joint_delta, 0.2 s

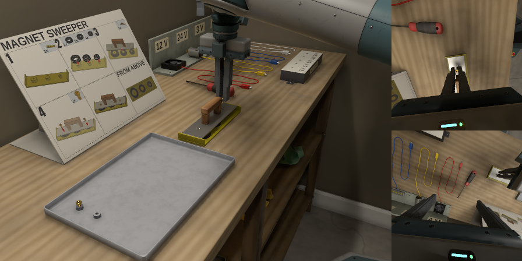R joints 116 35 -101 72 -72 100 -143, 694 -290 254, 0 0 -100, 0 100 0, 128. L joints 107 6 -108 91 107 -74 -20, 577 -64 60, 0 0 -100, -98 18 0, 10. Torso joints 626. Camera 338 875 473, 28 -83 -48, -95 -32 0

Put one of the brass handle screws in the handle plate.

L493501499499499502497490
